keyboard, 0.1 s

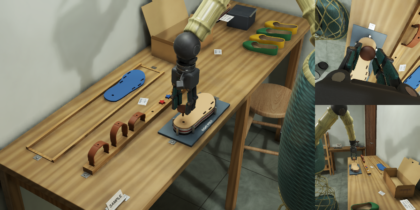R 94 962 1359, -1 100 0, -83 -1 55, 41. Base. Camera 1080, 0 58 82, 100 0 0

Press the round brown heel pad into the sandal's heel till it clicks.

> d1 f4 s1 x10
